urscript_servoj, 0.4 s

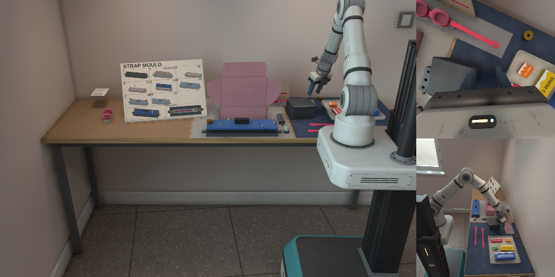R joints 91 40 102 27 24 -55, 88 -608 103, 18 -28 -94, -86 -51 -1, 46. Torso joints 490. Base. Camera 535 1388 839, 5 -89 -45, -100 -5 -1
servoj([1.5919, 0.6966, 1.7760, 0.4659, 0.4215, -0.9600])
rq_move(149)
set_torso([0.490])
set_base([0.000, 0.000, 0.0000])

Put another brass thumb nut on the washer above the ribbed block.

servoj([1.6753, 0.9111, 1.3556, 0.3448, 0.6102, -0.8453])
